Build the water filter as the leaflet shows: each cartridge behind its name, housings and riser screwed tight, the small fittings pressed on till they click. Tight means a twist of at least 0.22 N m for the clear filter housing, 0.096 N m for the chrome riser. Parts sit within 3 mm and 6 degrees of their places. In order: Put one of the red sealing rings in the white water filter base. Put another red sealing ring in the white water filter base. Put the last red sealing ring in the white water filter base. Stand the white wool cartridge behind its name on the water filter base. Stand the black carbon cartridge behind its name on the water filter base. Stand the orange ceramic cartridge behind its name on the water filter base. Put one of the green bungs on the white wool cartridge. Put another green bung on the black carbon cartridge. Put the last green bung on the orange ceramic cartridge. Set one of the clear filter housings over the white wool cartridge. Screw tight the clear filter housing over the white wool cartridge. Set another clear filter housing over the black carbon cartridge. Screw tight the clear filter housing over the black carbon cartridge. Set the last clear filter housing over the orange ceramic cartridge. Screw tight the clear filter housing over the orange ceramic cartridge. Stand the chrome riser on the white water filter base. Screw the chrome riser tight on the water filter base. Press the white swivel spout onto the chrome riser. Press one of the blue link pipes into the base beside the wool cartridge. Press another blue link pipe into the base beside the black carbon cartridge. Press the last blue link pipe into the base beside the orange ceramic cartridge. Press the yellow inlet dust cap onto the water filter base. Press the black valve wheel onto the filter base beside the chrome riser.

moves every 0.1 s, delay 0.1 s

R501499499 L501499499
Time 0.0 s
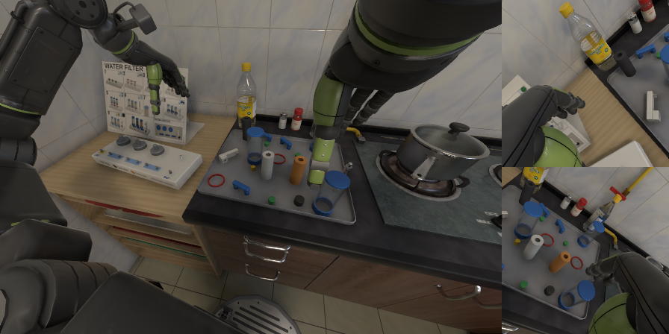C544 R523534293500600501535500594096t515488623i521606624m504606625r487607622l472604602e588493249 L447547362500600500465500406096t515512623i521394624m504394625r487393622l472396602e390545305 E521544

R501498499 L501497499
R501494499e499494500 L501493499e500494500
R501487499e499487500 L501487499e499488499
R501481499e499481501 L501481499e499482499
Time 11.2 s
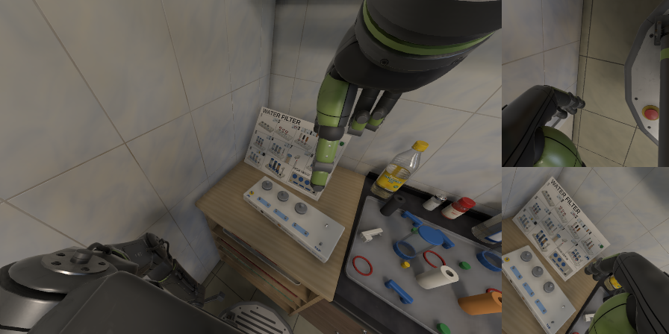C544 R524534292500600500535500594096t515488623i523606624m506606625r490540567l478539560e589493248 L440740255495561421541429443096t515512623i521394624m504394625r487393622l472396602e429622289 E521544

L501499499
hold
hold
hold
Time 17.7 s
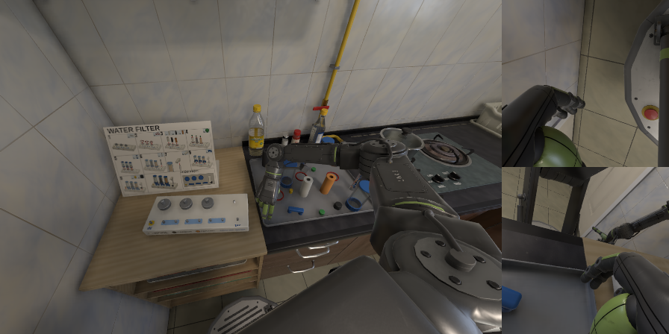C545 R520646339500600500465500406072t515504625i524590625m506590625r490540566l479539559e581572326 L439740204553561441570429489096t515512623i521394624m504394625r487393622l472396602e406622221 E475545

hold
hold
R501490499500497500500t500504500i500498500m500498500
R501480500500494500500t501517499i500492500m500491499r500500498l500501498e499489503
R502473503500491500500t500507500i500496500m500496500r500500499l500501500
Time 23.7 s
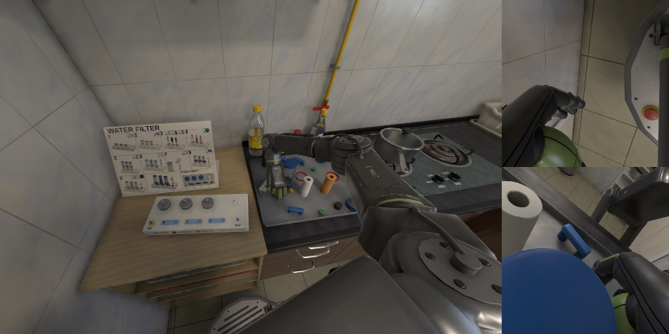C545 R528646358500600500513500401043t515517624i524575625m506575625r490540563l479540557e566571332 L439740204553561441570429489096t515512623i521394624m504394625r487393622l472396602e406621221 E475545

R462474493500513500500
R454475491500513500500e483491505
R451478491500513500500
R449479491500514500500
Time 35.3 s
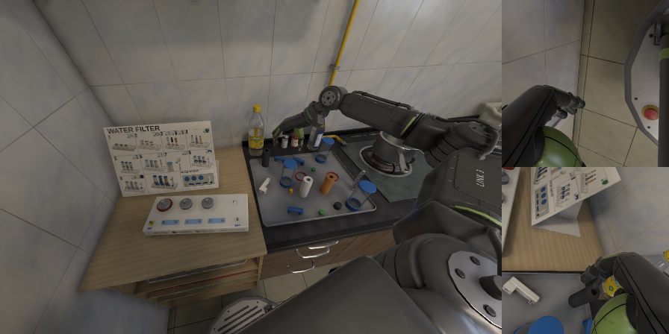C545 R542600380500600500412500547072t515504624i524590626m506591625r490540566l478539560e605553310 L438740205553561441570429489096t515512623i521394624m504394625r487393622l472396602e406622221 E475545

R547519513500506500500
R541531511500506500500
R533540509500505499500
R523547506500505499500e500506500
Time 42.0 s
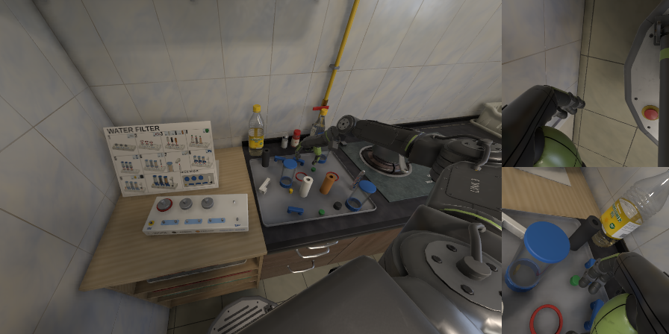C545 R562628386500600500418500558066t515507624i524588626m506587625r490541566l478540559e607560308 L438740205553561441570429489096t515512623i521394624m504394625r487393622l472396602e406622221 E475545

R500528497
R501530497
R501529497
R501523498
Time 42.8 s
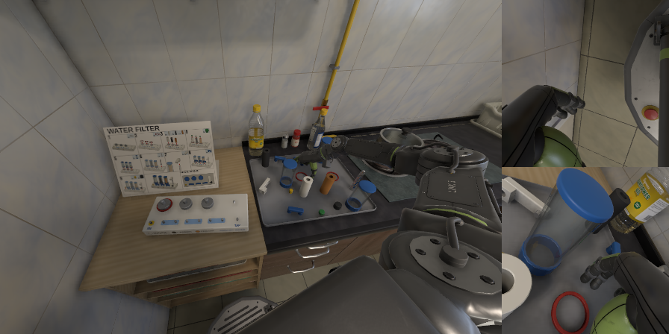C545 R563645385500600500418500558072t515503624i524590625m506590625r490541566l478540559e604565310 L438740204553561441570429489096t515512623i521394624m504394625r487393622l472396602e406622221 E475545

hold
hold
hold
R499498499
hold
R499498498
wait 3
R500501500
R500503500
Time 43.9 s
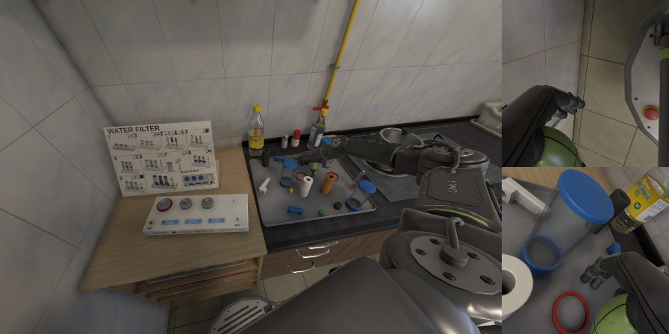C545 R563645386500600500418500558072t515503624i524590625m506590625r490541566l478540559e604566310 L438740205553561441570430489096t515512623i521394624m504394625r487393622l472396602e406622221 E475545

R499504500
R500503500
R500503499
R500503499
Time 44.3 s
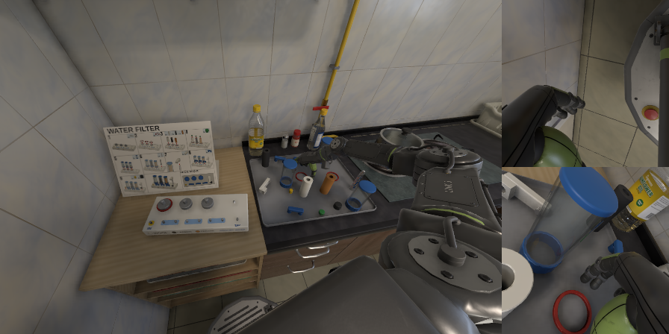C545 R563647386500600500418500558072t515503624i524590625m506590625r490541566l478540559e604567311 L438740204553561441570429489096t515512623i521394624m504394625r487393622l472396602e406622221 E475545

R500504499
R499504499
R499504498
R499503499
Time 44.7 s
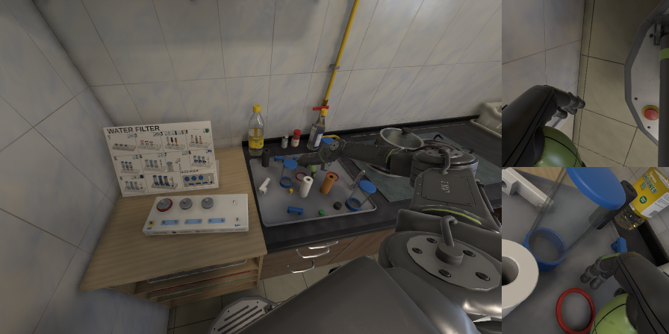C545 R563650386500600500418500558072t515503624i524590625m506590625r490541566l478540559e603568311 L438740204553561441570429489096t515512623i521394624m504394625r487393622l472396602e406622221 E475545

R500503499
R500503499
hold
R500498498i500501500m500501501
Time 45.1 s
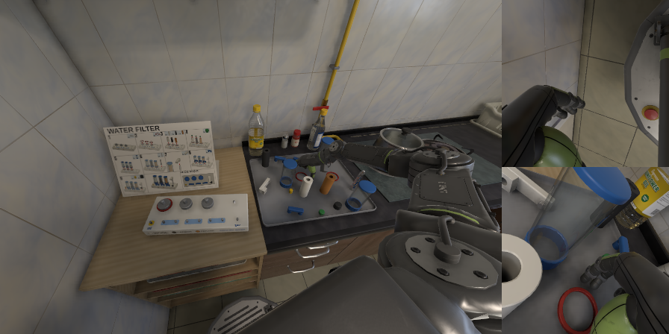C545 R563651386499600501418499558072t515503624i524590625m506590625r490541566l478540559e602569312 L438740205553561441570430489096t515512623i521394624m504394625r487393622l472396602e406622221 E475545

hold
hold
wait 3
Rt500507500i500489500m500489500
hold
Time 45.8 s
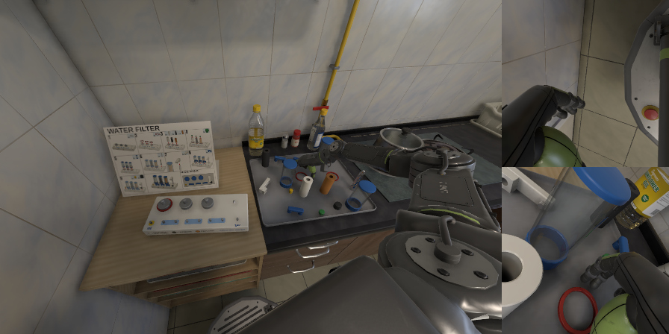C545 R563651386500600500418500558072t515503624i524590625m506590625r490541566l478540559e603568311 L438740205553561441570430489096t515512623i521394624m504394625r487393622l472396602e406622221 E475545

Ri500496500m500495500
Rt500505500i500498500m500497500
Rt500502501m500499500
Rt500506500i499496499m500496499r500500499l501500499
Rt501507500i499496500m500496499r500500497l501500497
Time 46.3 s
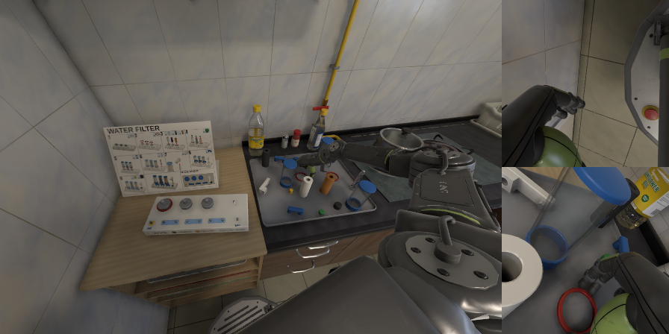C545 R563651386500600500418500558054t515511625i524580625m506581625r490541566l478540559e603568311 L438740205553561441570430489096t515512623i521394624m504394625r487393622l472396602e406622221 E475545

Ri500496500m500495500
R499500499t500507500i500495500m500495500r500500497l500500498
Rr500500497l500500498
Ri500496500m500496500l500500498
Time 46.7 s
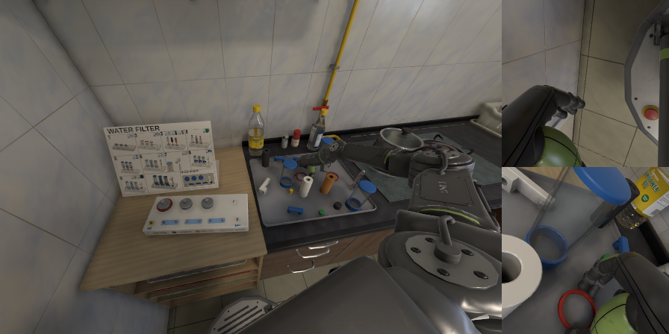C545 R562651386500600500418500558046t515516625i524576625m506576625r490541562l479540556e603568311 L438740205553561441570430489096t515512623i521394624m504394625r487393622l472396602e406622221 E475545

Rt500502500i500497500m500497500r500501498l500501498
Rt500499500i500498500m500499500l500501500
Ri500499500r500500502l500500502
Rr500499503l500499503
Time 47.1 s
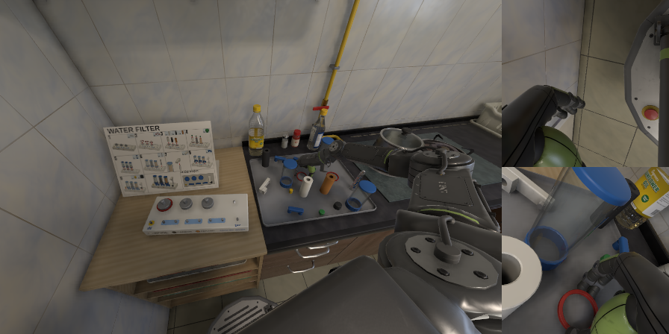C545 R562651386500600500418500558045t515516625i524575625m506575625r490541561l478540555e603568311 L438740205553561441570429489096t515512623i521394624m504394625r487393622l472396602e406622221 E475545

Rr500499503
Rm500498500l501499502
R500493499t500502500r500500501
R500483498
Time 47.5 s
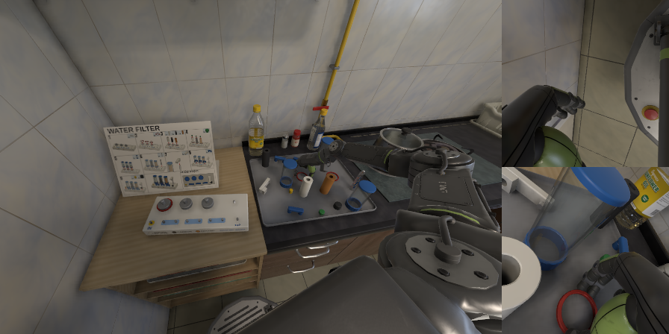C545 R563650386500600500418500558046t515515625i524575626m506576626r490540563l479539558e603568312 L438740205553561441570429489096t515512623i521394624m504394625r487393622l472396602e406622221 E475545

R500469499t501500500i500504500m500504500r500500501
R499455499t500498500i500505500r500500502l500500502
R499446499
R499454499
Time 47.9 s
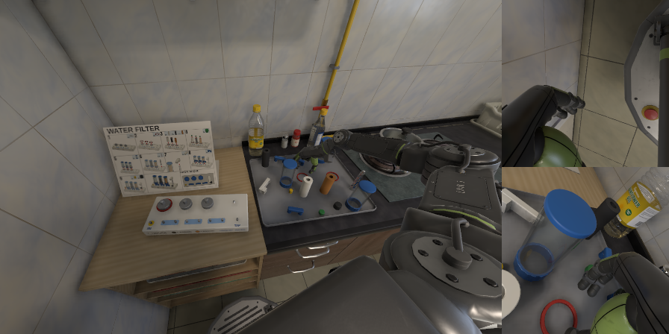C545 R562633386500600501418500558049t515515625i524579625m506579626r490540565l479539560e607562307 L438740205553561441570429489096t515512623i521394624m504394625r487393622l472396602e406622221 E475545

R499476500
R499494500
hold
hold
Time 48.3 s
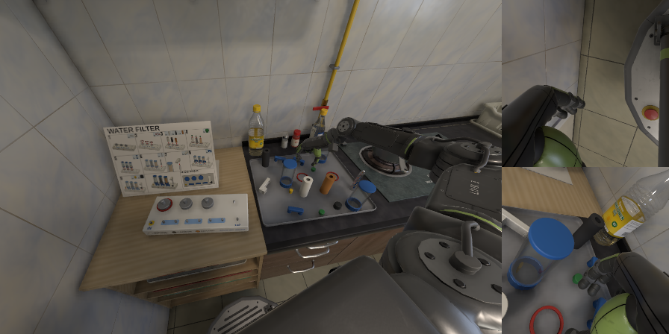C545 R563627386500600500418500558050t515515625i524579625m506579626r490540566l479539560e608560307 L438740204553561441570430489096t515512623i521394624m504394625r487393622l472396602e406622221 E475545

hold
R500508497t500492500i500507500m500508500
R501518496t500489500i500511500m500511500
R502528496
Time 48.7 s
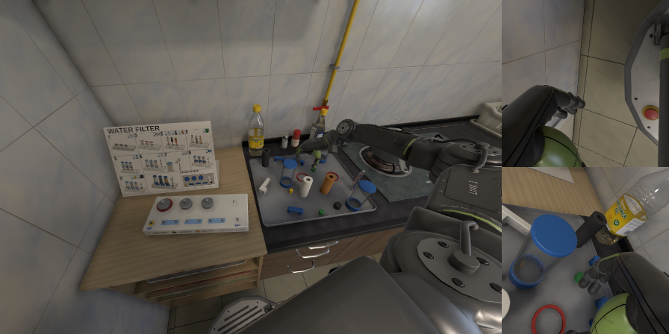C545 R563631386500600500418500558063t515508625i524586626m506586626r490540566l479539560e608561307 L438740205553561441570429489096t515512623i521394624m504394625r487393622l472396602e406622221 E475545

R502533496
R502530496
R502521496m500501500
R500510497
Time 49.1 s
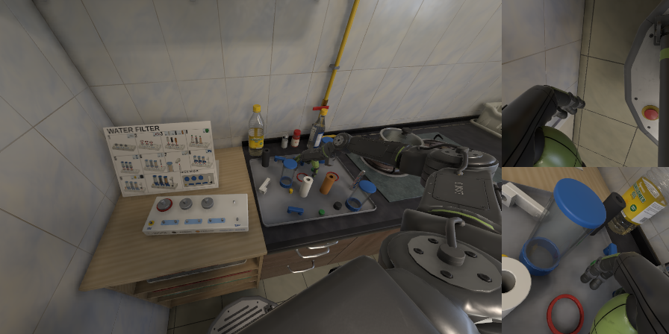C545 R564644384500600500418500558071t515504625i524590625m506590626r490540566l479539560e606566308 L438740204553561441570429489096t515512623i521394624m504394625r487393622l472396602e406622221 E475545

hold
hold
hold
R500500499
R501502499
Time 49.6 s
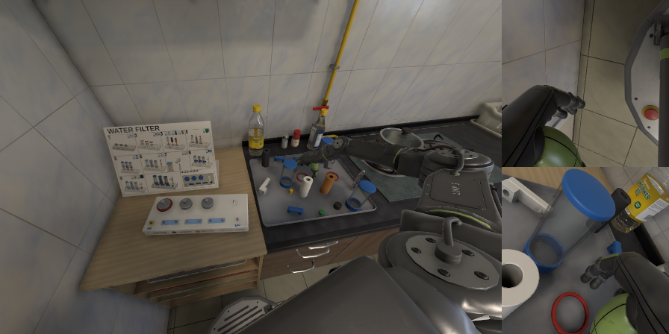C545 R564645384500600500418500558072t515504625i524590625m506590626r490540566l479539560e606566309 L438740205553561441570430489096t515512623i521394624m504394625r487393622l472396602e406622221 E475545

R500503499
R500503500
R499503500
R499503499
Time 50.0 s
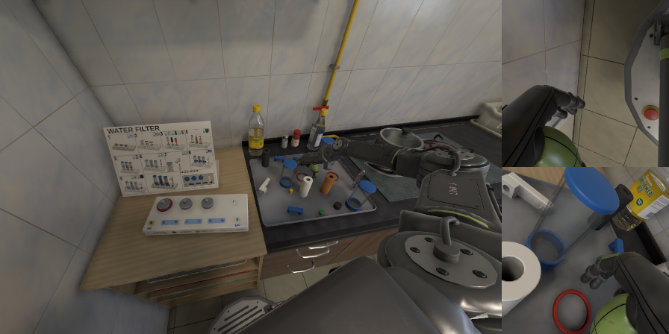C545 R564647385500600500418500558072t515504625i524590625m506590626r490540566l479539560e605567309 L438740205553561441570430489096t515512623i521394624m504394625r487393622l472396602e406622221 E475545

R499504499
R500504499
R500503499
R500503499
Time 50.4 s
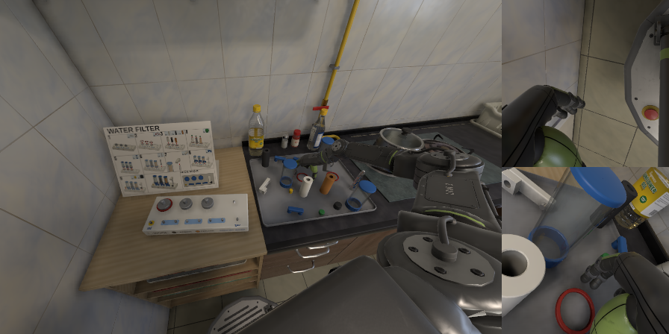C545 R564649385500600500418500558072t515504625i524590625m506590626r490540566l479539560e604568309 L438740205553561441570430489096t515512623i521394624m504394625r487393622l472396602e406622221 E475545

R499503498
R499504498
hold
R500498499
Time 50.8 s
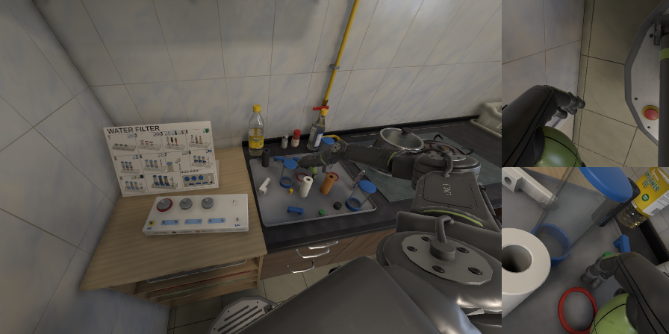C545 R564651385500600501418499558071t515504625i524590625m506590625r490540566l479539560e604569310 L438740205553561441570430489096t515512623i521394624m504394625r487393622l472396602e406622221 E475545

hold
hold
hold
hold
hold
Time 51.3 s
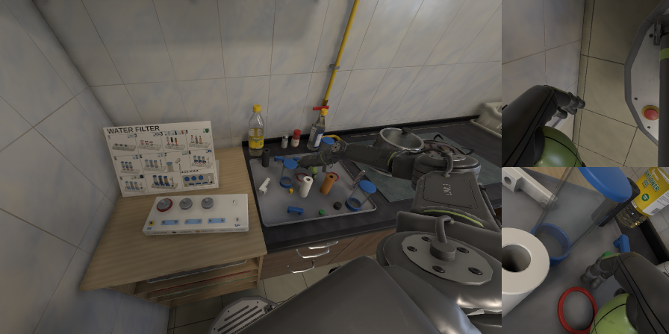C545 R564650385500600500418500558072t515504625i524590625m506590626r490540566l479539560e604569310 L438740205553561441570429489096t515512623i521394624m504394625r487393622l472396602e406622221 E475545

Rt500505500i500494500m500494500
Rt500501500i500499500m500499500
Rt500506500i500498500m500497499r500500499l500500498
Rt500509500i500496500m500496499r500500497l501500497
hold
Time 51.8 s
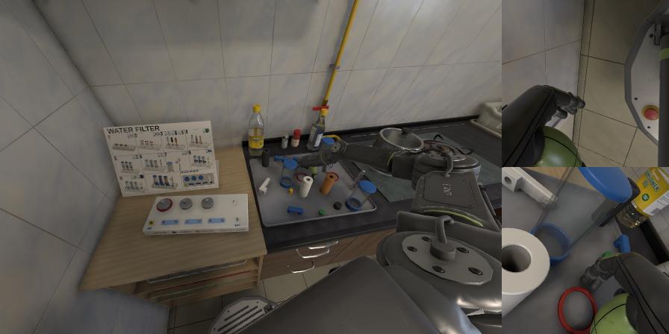C545 R564650385500600500418500558061t515510625i524586626m506586625r490540564l479539558e604569310 L438740205553561441570430489096t515512623i521394624m504394625r487393622l472396602e406622221 E475545

Rt500507500i500495500m500495500r500500497l501500497
Rt500501500i500496500m500495501r500500503l500500502
Rt500502500i500498500m500499501r499500503
R500499499t500505499i500498500m500499500r499501500l500501500
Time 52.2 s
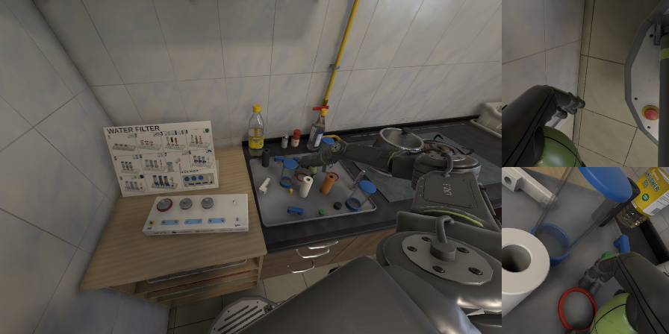C545 R564650385500600500418500558052t515514625i524581626m506581626r490540565l479539559e604569310 L438740205553561441570430489096t515512623i521394624m504394625r487393622l472396602e406622221 E475545

R500500498r500500497l500500498
R499501498t500507499i500496500m500495499r500500497l500500497
Ri500495499r500500497
Rt500504500r500500497l501501498
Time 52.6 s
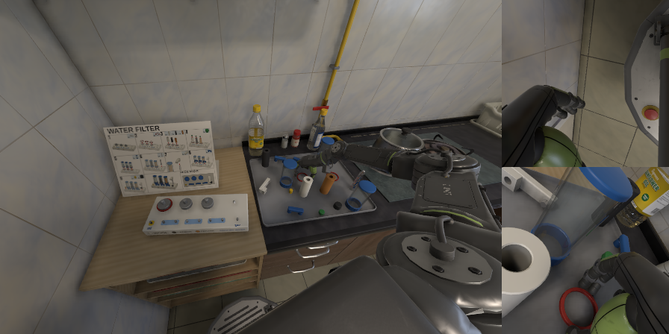C545 R564651385500600501418499558046t515519624i524579625m506579625r490540562l479539556e604569310 L438740205553561441570430489096t515512623i521394624m504394625r487393622l472396602e406622221 E475545

Rt500502500i500497500r500501498l500501498
Rt500499500i500500501m500500501l500501499
R500501499r500500502l500500501
Rr500500503l500499503
